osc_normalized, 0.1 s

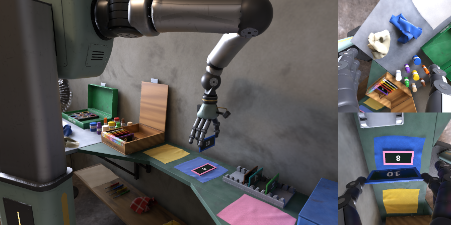R 309 -462 143, 0 -1 -100, -90 44 -1, 103, tips 0 -63 145, 23 79 145, 0 57 147, -23 80 144. L 368 371 303, -1 0 -100, 97 25 -1, 126, tips 0 76 145, 23 -74 147, 0 -74 147, -23 -74 147. Base. Camera -543 -585 454, 92 32 -24, 33 -94 2

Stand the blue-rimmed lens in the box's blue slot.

[0.027, 0.107, 0.001, 0.004, 0.001, 0.006, -0.40, 0.000, 0.000, 0.000, 0.000, 0.000, 0.000, 0.000, 0.000, 0.000, 0.000, 0.000, 0.000, 0.000, 0.000, 0.000, 0.000, 0.000, 0.000, -1.00, 0.000, 0.000, 0.000, 0.000, 0.000, 0.000, 0.000, 0.000, 0.000, 0.000, 0.000, 0.000, 0.000, 0.000, 0.000]
